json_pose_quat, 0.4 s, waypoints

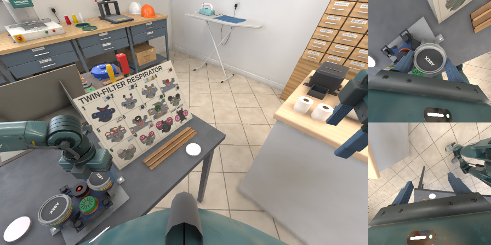R 334 -328 316, 0 1 -100, -91 41 1, 88. L 345 261 102, 0 0 -100, 0 -100 0, 76. Base. Head 0 45. Camera 110 0 572, 71 0 -70, 0 -100 0
{"right": {"position": [0.334, -0.328, 0.316], "rotation": [0.001, -0.543, 0.840, 0.003], "gripper": 0.088}, "left": {"position": [0.345, 0.261, 0.102], "rotation": [0.001, -1.000, 0.002, -0.002], "gripper": 0.076}, "base": [0.000, 0.000, 0.000], "head": [0.000, 0.780]}

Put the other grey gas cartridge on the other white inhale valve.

{"left": {"position": [0.345, 0.261, 0.100], "rotation": [0.004, -0.918, 0.396, 0.000], "gripper": 0.072}}
